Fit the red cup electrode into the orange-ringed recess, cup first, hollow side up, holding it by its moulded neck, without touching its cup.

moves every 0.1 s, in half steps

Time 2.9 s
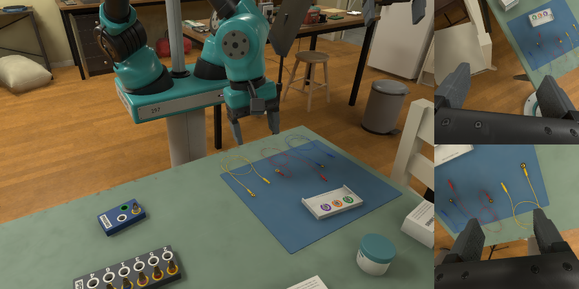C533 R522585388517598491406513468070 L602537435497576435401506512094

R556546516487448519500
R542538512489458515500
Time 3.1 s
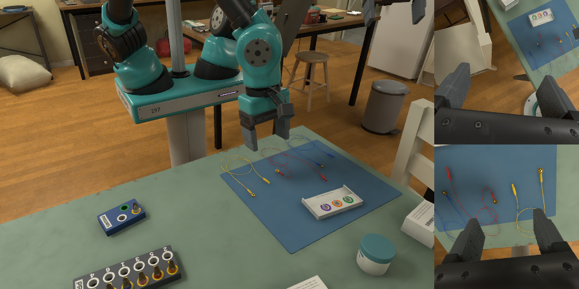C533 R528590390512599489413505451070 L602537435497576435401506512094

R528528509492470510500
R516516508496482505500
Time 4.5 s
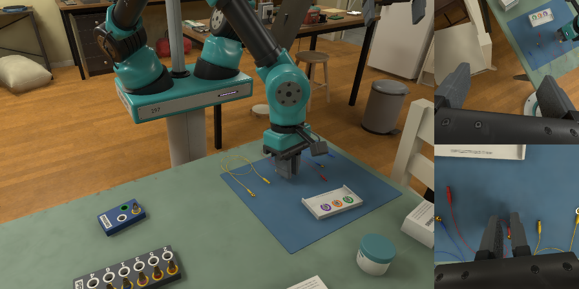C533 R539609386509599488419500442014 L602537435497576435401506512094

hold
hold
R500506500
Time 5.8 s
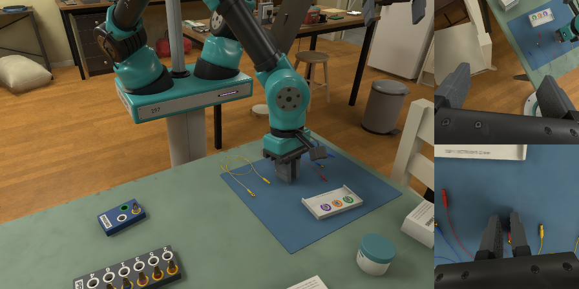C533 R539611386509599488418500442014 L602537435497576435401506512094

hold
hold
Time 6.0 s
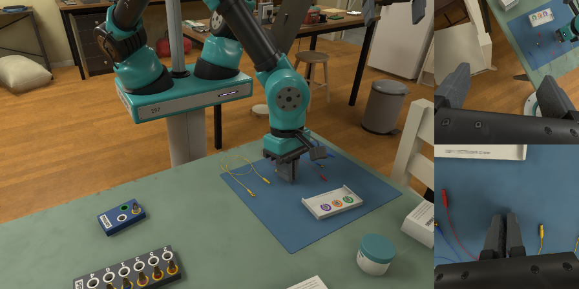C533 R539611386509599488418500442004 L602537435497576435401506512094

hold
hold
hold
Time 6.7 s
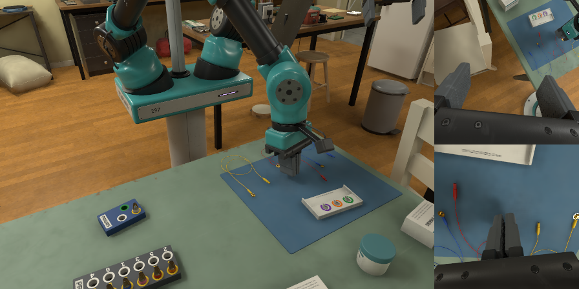C533 R540606385511599489427500432003 L602537435497576435401506512094

R518480497500438500500
R518482496500436500500
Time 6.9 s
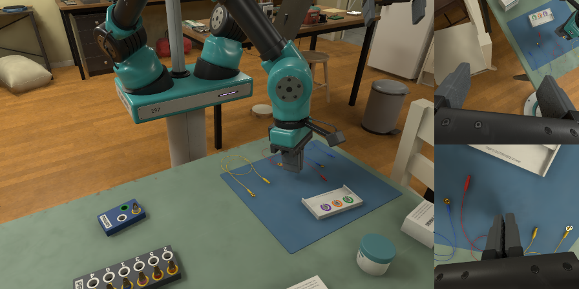C533 R542604385513599492445500416003 L602537435497576435401506512094

R518484496500434500500
R518488496500434500500
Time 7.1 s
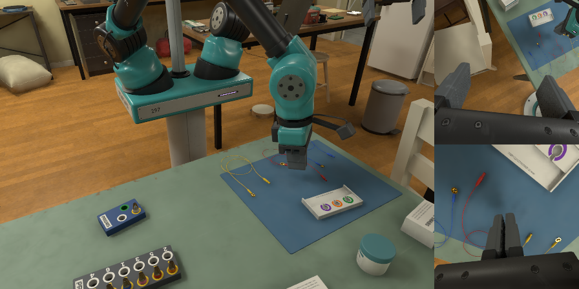C533 R544602384515599495468501405003 L602537435497576435401506512094

R519490494498434499500
R520492492498434499500
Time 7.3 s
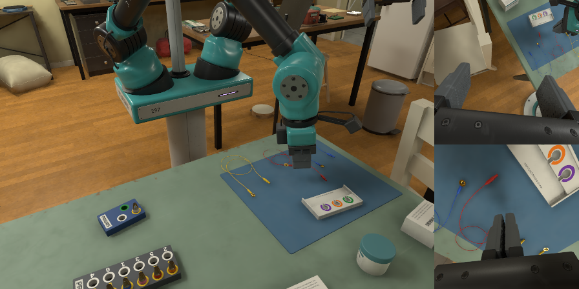C533 R546601384516599499492500400003 L602537435497576435401506512094

R518492489499434502500
R518496489499434502500
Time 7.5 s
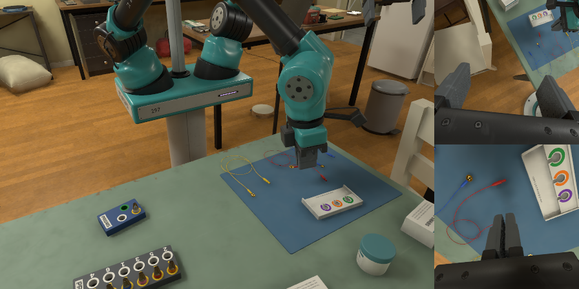C533 R548600383515599503518500402003 L602537435497576435401506512094

R517498487500434500500
R517500487500432500500
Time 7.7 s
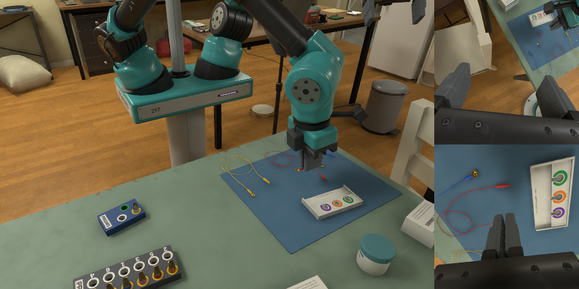C533 R550600381514599507542500409003 L602537435497576435401506512094

R515502486500434500500
R515502486500432500500
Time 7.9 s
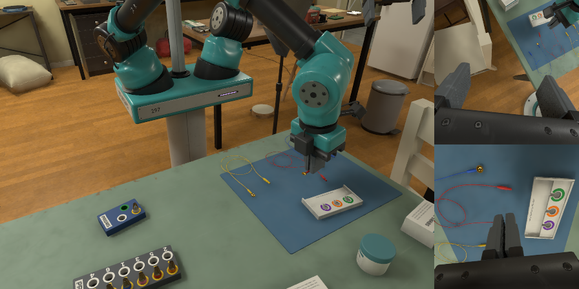C533 R552600380512599510564500423003 L602537435497576435401506512094

R513504485500432500500
R512506483498432499500
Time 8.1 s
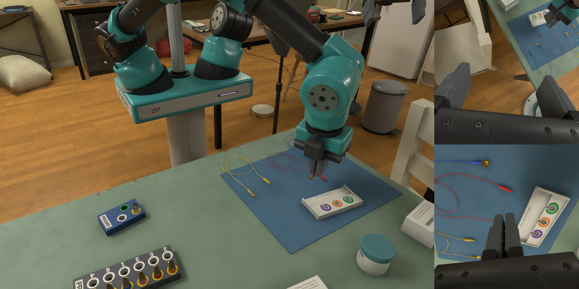C533 R553600378509599513582501442003 L602537435497576435401506512094

R510508482498434499500
R510508482500434500500
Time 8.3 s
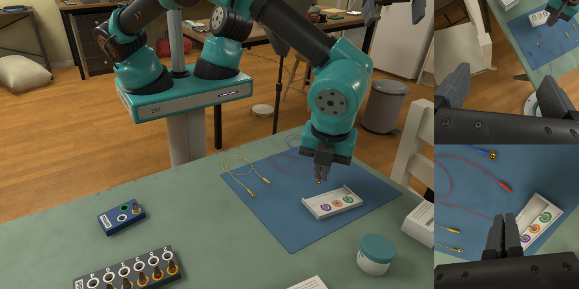C533 R555601376505599514593500464003 L602537435497576435401506512094

R510510482500432500500
R508512484500436500500
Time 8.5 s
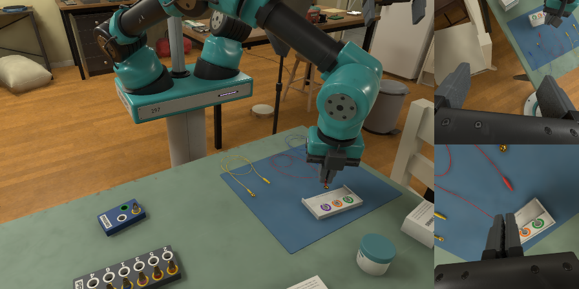C533 R556602374501599516599500490003 L602537435497576435401506512094

R506512483500438500500
R503510484500444500500
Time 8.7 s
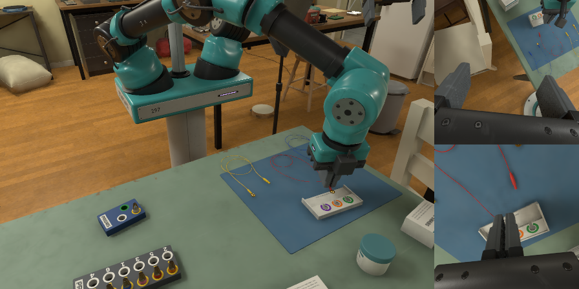C533 R556603373498599516599500514003 L602537435497576435401506512094

R502508488500456500500
R501506492498470499500
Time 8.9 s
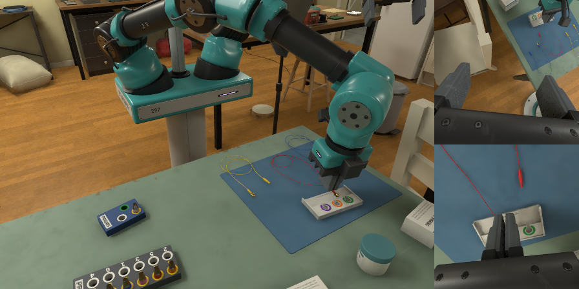C533 R557604371495599515595500531003 L602537435497576435401506512094

R501504496498484499500
hold
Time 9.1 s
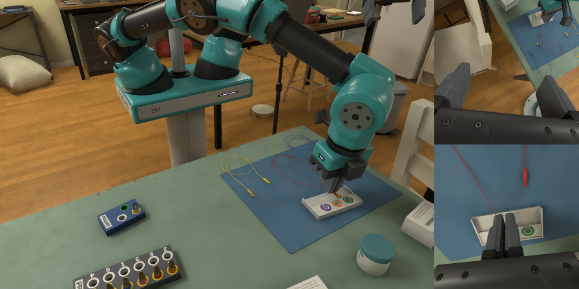C533 R557605371494599514593500538003 L602537435497576435401506512094

hold
hold
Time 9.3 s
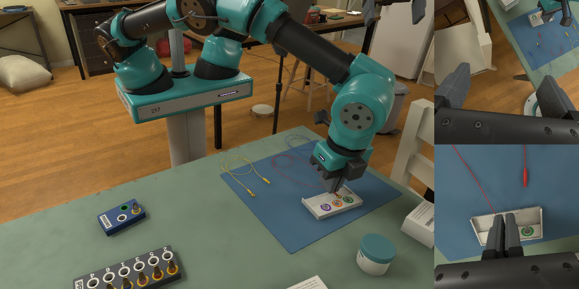C533 R557605371494599514593500538003 L602537435497576435401506512094

R500508500502498501500
R499518502502496501500
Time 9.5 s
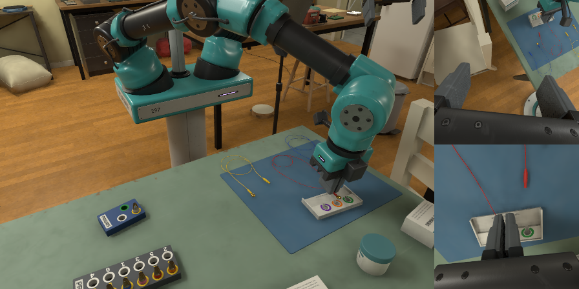C533 R557606371494599515592500539003 L602537435497576435401506512094

R499518502
R500510500498498499500
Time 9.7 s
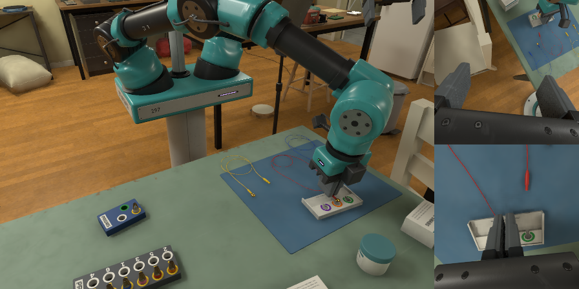C533 R557608371494599515592500540003 L602537435497576435401506512094

R499506497
hold
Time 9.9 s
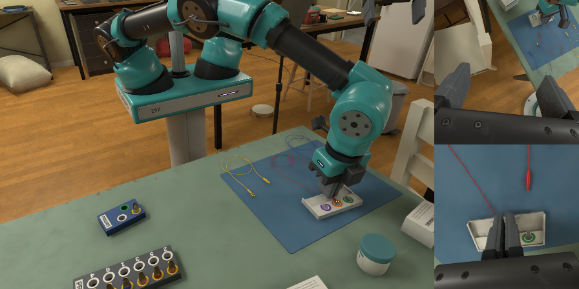C533 R557608371494599514592500540003 L602537435497576435401506512094

R500500500
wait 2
R500502500
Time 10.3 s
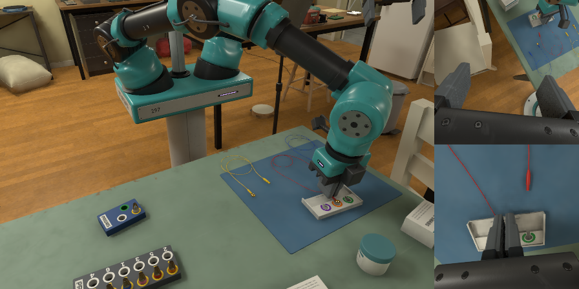C533 R557608371494599514592500540003 L602537435497576435401506512094

R501504503
R501506503
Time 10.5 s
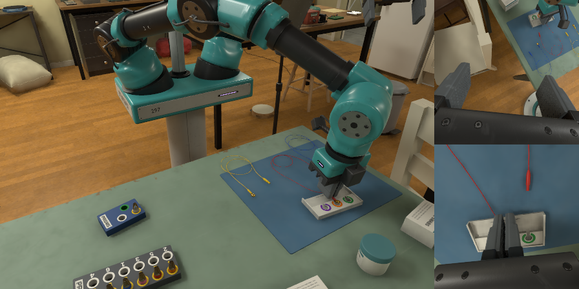C533 R557609371494599514592500540003 L602537435497576435401506512094

R500506500
R500506500
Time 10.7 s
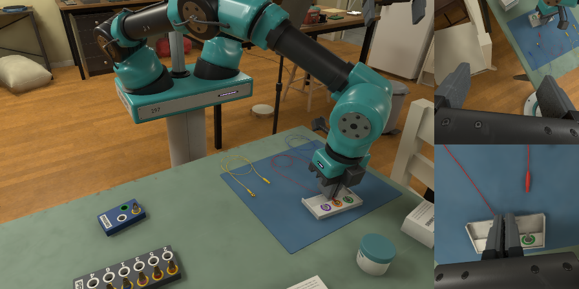C533 R557609371494599514592500540003 L602537435497576435401506512094

R500506500
hold
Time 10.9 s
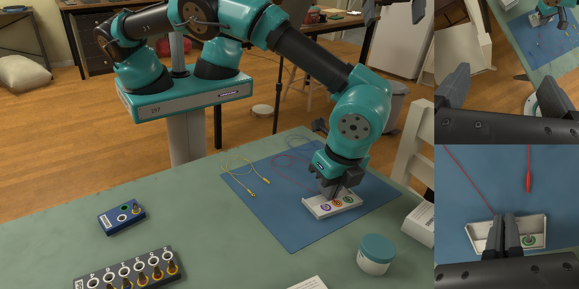C533 R557610371494599514592500540003 L602537435497576435401506512094

hold
hold
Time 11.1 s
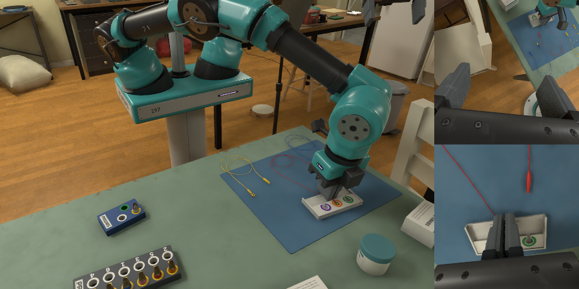C533 R557610371494599514592500540003 L602537435497576435401506512094

R500498500500500500510
hold
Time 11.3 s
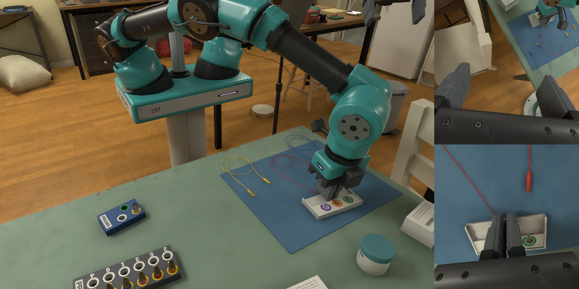C533 R557610371494599514592500540011 L602537435497576435401506512094

R500498500
R500496500
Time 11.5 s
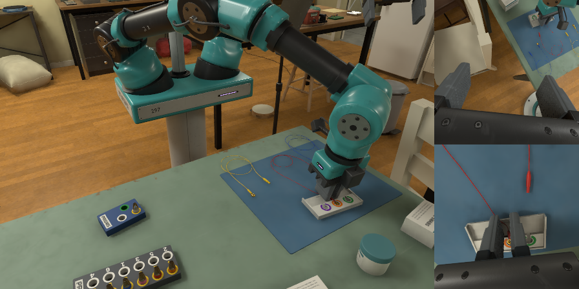C533 R557609371494599514592500540013 L602537435497576435401506512094

R500484500
R500474500498500499515
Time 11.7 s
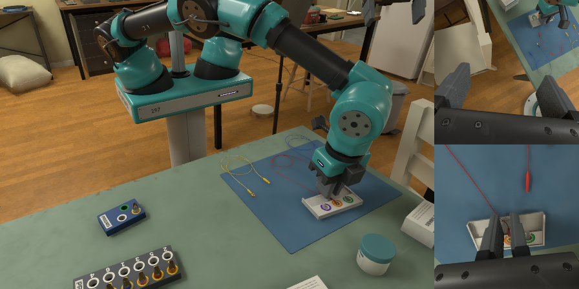C533 R557607371494599514592500540017 L602537435497576435401506512094

R499468502487500494500
R497466503476500490522
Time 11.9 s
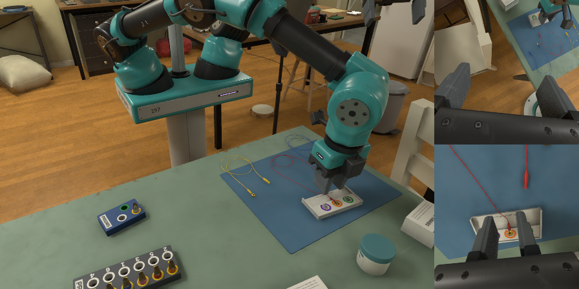C533 R557604371497600507592500540032 L602537435497576435401506512094

R496466507472500489500
R497468508470500488521
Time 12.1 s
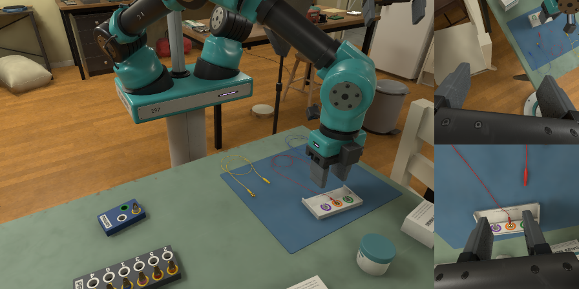C533 R556600372501600496592500540048 L602537435497576435401506512094

R497472508470500488500
R495474509471500486508
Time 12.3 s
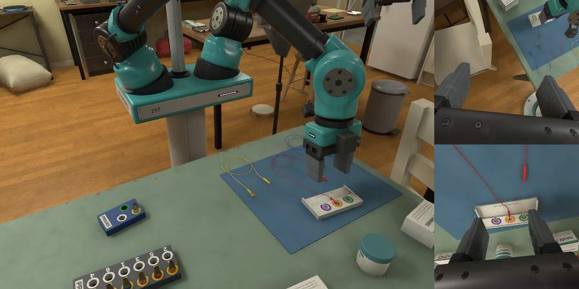C533 R556597373506599485592501540060 L602537435497576435401506512094

R496474511473500487500
R496478511474500489500
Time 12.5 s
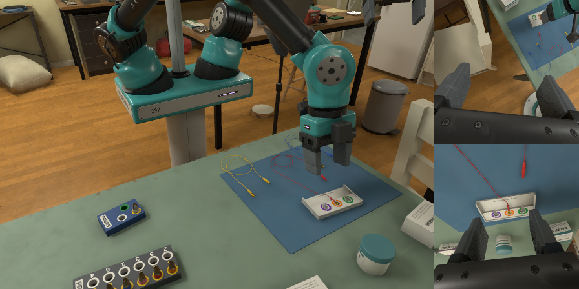C533 R555594374511596475592500540060 L602537435497576435401506512094

R497484509480500491500
R496490507485500493500
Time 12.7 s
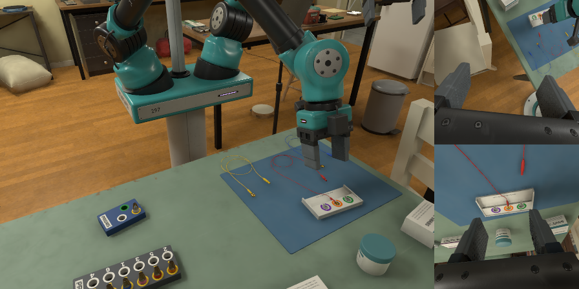C533 R555593375514594468592500540060 L602537435497576435401506512094

R499496504491500495500
hold
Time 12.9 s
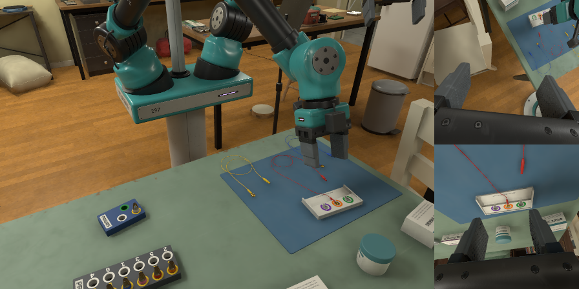C533 R555592376515593466592500540060 L602537435497576435401506512094

R500500500
hold
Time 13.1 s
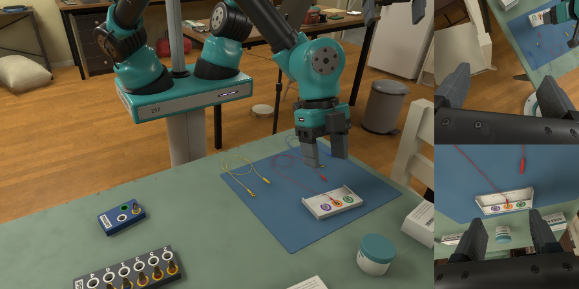C533 R555592376515593466592500540060 L602537435497576435401506512094

hold
hold
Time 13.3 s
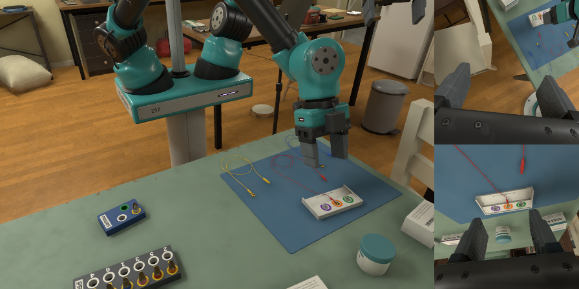C533 R555592376515593466592500540060 L602537435497576435401506512094

hold
hold
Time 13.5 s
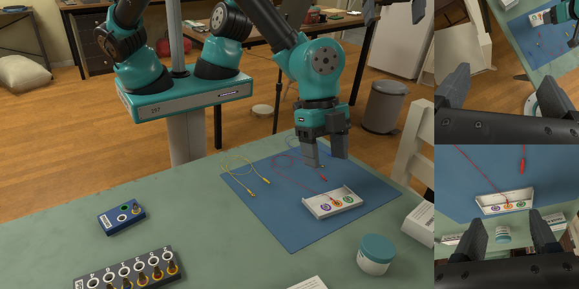C533 R555592376515593466592500540060 L602537435497576435401506512094

hold
hold
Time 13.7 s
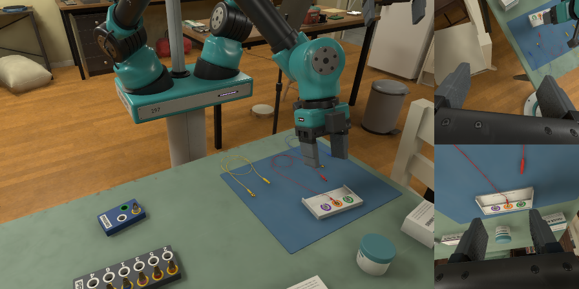C533 R555592376515593466592500540060 L602537435497576435401506512094

done
